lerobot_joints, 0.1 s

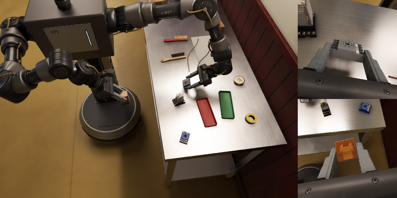R joints 94 -8 -68 90 -73 -7 -90, 451 219 1097, 9 64 -76, 98 6 17, 34. L joints -33 112 -32 86 -9 72 -163, 281 570 894, -7 -77 -63, -100 9 0, 60. Torso joints 705. Camera 953 301 1866, -52 3 -85, 12 99 -4
{"right_j1.pos": 94.0, "right_j2.pos": -7.6, "right_j3.pos": -67.7, "right_j4.pos": 90.4, "right_j5.pos": -72.8, "right_j6.pos": -7.2, "right_j7.pos": -89.8, "right_grip.pos": 31, "left_j1.pos": -33.0, "left_j2.pos": 112.1, "left_j3.pos": -32.2, "left_j4.pos": 86.2, "left_j5.pos": -9.1, "left_j6.pos": 72.0, "left_j7.pos": -162.9, "left_grip.pos": 54, "t1.pos": 704.9}

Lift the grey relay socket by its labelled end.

{"right_j1.pos": 94.0, "right_j2.pos": -7.6, "right_j3.pos": -67.6, "right_j4.pos": 90.4, "right_j5.pos": -72.9, "right_j6.pos": -7.2, "right_j7.pos": -89.8, "right_grip.pos": 0, "left_j1.pos": -35.6, "left_j2.pos": 111.3, "left_j3.pos": -31.1, "left_j4.pos": 86.5, "left_j5.pos": -5.8, "left_j6.pos": 71.3, "left_j7.pos": -160.7, "left_grip.pos": 52, "t1.pos": 704.6}
